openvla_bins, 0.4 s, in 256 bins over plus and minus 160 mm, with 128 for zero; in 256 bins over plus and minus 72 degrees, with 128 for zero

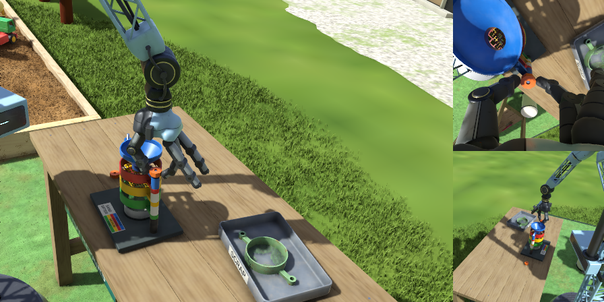R -179 46 1161, -11 85 52, 97 21 -13, 29, tips 0 -28 176, 30 119 161, 0 24 177, -30 115 165. Base. Camera 1652, 12 -85 -52

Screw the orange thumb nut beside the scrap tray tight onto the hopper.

128 128 128 137 60 87 60 128 128 128 128 131 126 128 129 128 128 132 125 128 128 128
